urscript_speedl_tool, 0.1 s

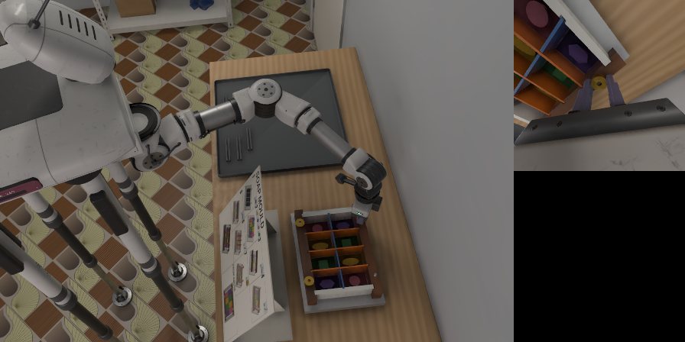R 234 1255 684, 2 100 -1, 43 0 90, 26. Base. Camera 1336, -6 82 57, 100 7 0

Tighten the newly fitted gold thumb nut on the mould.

speedl(in_tool([0.000, 0.000, 0.000, -0.02, 0.01, -0.95]), a=5)
rq_move(160)
set_base([0.000, 0.000, 0.00])
